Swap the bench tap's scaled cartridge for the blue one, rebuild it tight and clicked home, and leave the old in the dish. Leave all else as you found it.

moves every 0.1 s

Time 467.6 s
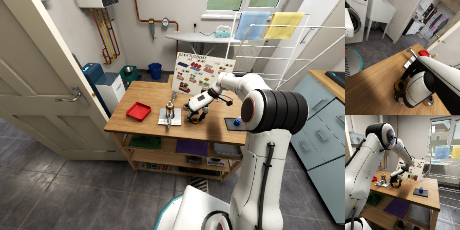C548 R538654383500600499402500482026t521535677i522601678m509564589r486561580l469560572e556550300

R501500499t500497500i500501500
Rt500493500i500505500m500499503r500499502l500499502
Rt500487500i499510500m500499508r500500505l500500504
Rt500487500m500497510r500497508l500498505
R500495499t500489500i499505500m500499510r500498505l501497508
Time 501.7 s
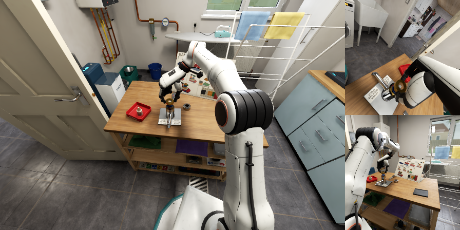C548 R496622393499600500402499480024t521535676i521598677m509564589r486561580l469560572e541552302

R500512498
R500509498
R501507499
R501506499
R501504498
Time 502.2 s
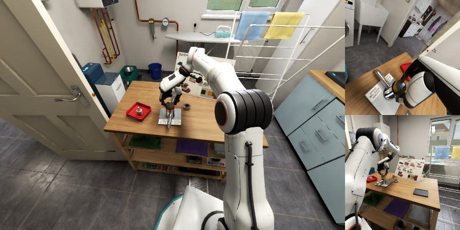C548 R496627392499600500402499480024t521535676i521598677m509564589r486561580l469560572e541552302

hold
R500500499
hold
R500500499500502500500
R501500499500509500500
R501500499500518500500
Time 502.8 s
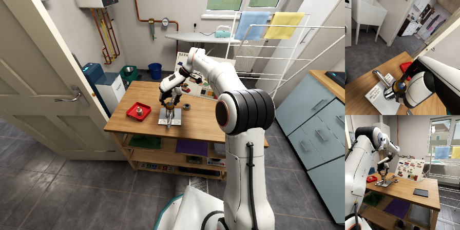C548 R496627393499600500401499486024t521535676i521598677m509564589r486561580l469560572e541551300

R500500498500529500500
R500500498500537500500
R501500498501541500500
R501501498501540500500
R501501498501533500500
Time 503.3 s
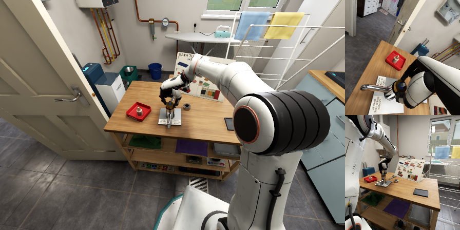C548 R496627393498600499413499549024t520535676i521598677m509564589r486561580l469560572e542538282

R501501499501524499500
R501501499501514499500
hold
hold
R501500499t501516497i502483497
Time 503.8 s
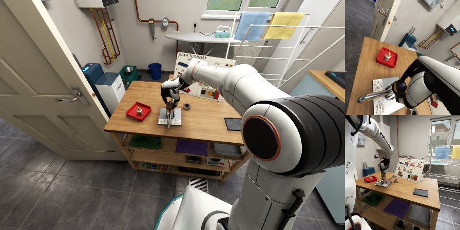C548 R496627393498600500427499568024t520535676i521598677m509564589r486561580l469560572e542536276

Rt500506499i501494499
R501499499t500499500i500501500
R502499498t500499500
R504498496500500499500t500499500i500502500
R508498494t500498500i500502500
R516498496500500499500t500494500i500503500m500500502r500499501l500499501
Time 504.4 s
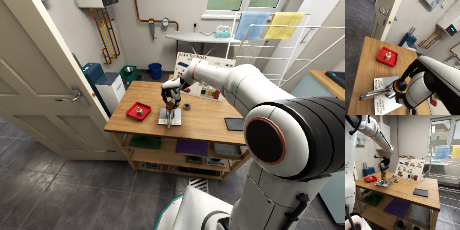C548 R498627391499600500427499568031t520533676i521608678m509564589r486561580l469560572e542535274

R524499500t501489500i500506499m500499508r500496504l501497504
R528499500500497499500i500503499m500499508r500496506l501496506
R526499496500493500500i501499500m500500509r500498508l501498507
R522499490500491500500i501495500m500500508
R516499484499490500500i502492501m500499507r500500503l501500503
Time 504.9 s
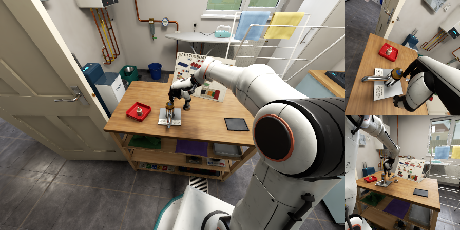C548 R511627390500600501421499561046t521522676i519618677m509562602r486557589l469556580e545535274

R509499480499488500500i503490501r500500503l500500502
R500499478499487500500m500500502r500500503l500500503
R489500478499487500500i504497500r500500503
R484500485499488500500r500500503l501500502
R481500495499488500500i501507500
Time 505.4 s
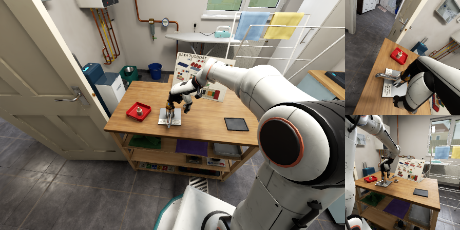C548 R509627382500600501410500544039t521522676i523602677m509562605r486557593l470556584e546534272

R480500502499488500500i500509501
R480499510499488500500i499513501
R484499518500489501500i498513501
R491499523500489501500i498510500
R498499525500490500500i497504500
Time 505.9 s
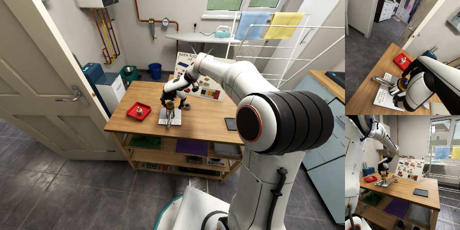C548 R501627388500600500403500525046t521522676i523617678m509562605r486557594l470556584e544539284

R505499525500490500500
R511499522500490501500i498497500
R517499517500490501500i499496500
R521499511501490501500i499494500
R522499503501489500500t500500501i500493500
